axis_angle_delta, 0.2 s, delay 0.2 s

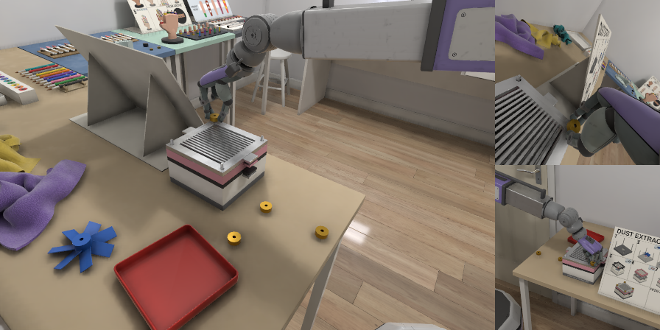R 798 -26 881, 0 0 -100, 100 1 0, 17, tips 16 29 122, 24 61 123, 5 62 123, -8 28 65, -17 31 57. Base. Camera 392 516 1216, 40 -71 -58, -85 -52 5

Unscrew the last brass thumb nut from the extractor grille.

position: 0.0 0.0 0.0; rotation: 0.00 0.01 -1.00 28.8; gripper: 2.1; thumb: 0.0 -0.2 0.0; index: 0.0 0.2 0.0; middle: 0.0 0.3 0.0; ring: 0.0 0.0 0.1; little: 0.0 -0.1 0.1
base: 0.0 0.0 0.0
